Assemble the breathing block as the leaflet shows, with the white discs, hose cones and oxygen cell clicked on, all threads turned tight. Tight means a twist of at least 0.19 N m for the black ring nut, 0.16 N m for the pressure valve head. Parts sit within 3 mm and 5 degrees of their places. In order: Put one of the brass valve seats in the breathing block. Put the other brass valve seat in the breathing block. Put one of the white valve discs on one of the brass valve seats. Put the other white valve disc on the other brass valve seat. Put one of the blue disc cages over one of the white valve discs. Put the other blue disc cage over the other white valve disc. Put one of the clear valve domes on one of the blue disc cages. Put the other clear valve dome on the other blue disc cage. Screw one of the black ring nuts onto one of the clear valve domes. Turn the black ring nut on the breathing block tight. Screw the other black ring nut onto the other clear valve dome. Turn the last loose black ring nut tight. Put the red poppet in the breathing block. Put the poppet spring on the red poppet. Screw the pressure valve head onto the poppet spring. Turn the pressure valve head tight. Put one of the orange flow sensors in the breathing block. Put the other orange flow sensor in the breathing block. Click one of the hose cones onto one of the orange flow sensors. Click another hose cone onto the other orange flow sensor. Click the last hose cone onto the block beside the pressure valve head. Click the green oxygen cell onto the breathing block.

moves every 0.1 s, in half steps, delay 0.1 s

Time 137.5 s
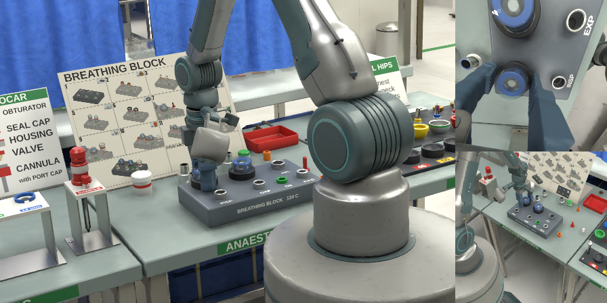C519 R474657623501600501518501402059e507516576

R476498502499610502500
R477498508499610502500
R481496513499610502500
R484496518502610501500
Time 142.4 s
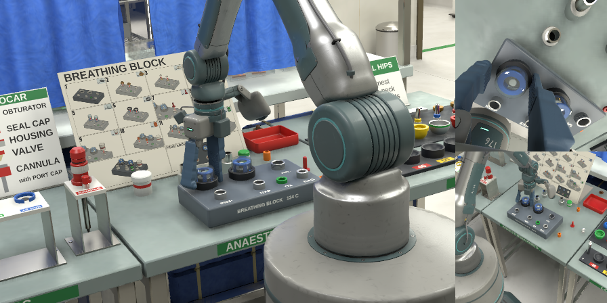C519 R478657636500600500568500573069e509519582

R504420501500494500500
R511412505500480500500
R519418511500460500460
R532440521500432500460
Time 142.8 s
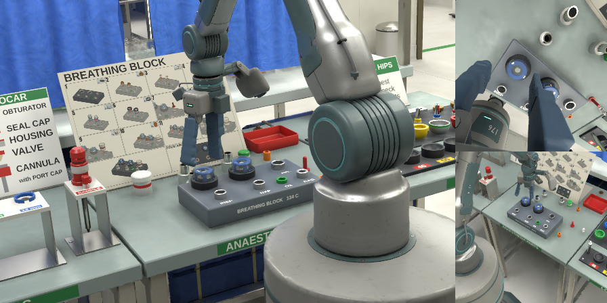C519 R479642636500600500564500577069e513512575

R542464528500410500460
R548484532500396500462
R553492533500388500500
R553496533500384500500
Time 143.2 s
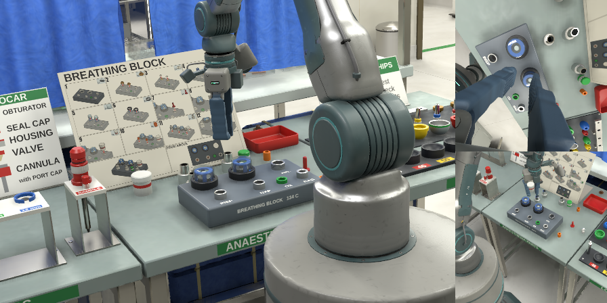C519 R487634642500600500509500600029e519510573

R551498535500384500500
R551500535500386500500
R553502533502386501500
R550506534502386501500
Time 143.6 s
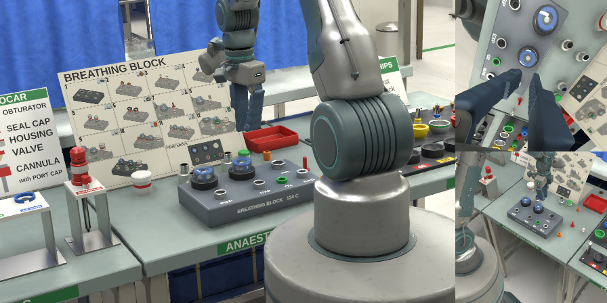C519 R497634649501600500433501574019e523511577

R550512534500386500500
R550516534500386500500
R550518534500388500500
R551518532500388500500
